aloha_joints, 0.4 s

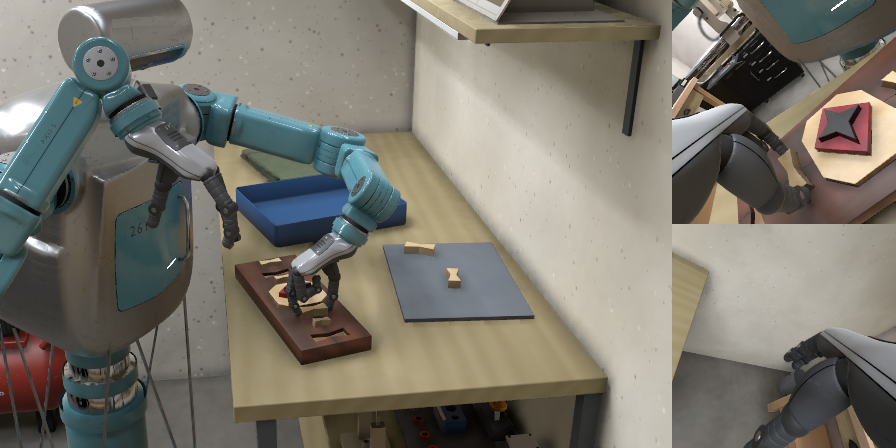R joints 98 60 -33 114 79 -115 42, 462 -329 1154, 0 0 -100, 100 0 0, 96, tips 15 -12 123, 21 106 124, 4 106 125. L joints 87 22 -79 84 112 -82 -73, 457 33 866, -1 -1 -100, 66 75 -1, 27, tips 15 -17 124, 15 -74 125, 6 -45 63. Torso joints 221. Base. Camera 1051 -1198 1588, -38 84 -38, 91 41 1
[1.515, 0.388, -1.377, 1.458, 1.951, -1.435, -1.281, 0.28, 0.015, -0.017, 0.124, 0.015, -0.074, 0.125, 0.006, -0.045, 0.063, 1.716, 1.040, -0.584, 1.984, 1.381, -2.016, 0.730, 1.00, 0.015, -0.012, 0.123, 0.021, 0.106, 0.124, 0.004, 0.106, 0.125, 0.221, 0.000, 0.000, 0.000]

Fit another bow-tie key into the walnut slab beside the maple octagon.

[1.509, 0.388, -1.379, 1.456, 1.946, -1.431, -1.285, 0.12, 0.018, -0.042, 0.119, 0.018, -0.052, 0.120, 0.006, -0.045, 0.063, 1.716, 1.039, -0.584, 1.984, 1.381, -2.016, 0.730, 1.00, 0.015, -0.012, 0.123, 0.021, 0.106, 0.124, 0.004, 0.106, 0.125, 0.221, 0.000, 0.000, 0.000]
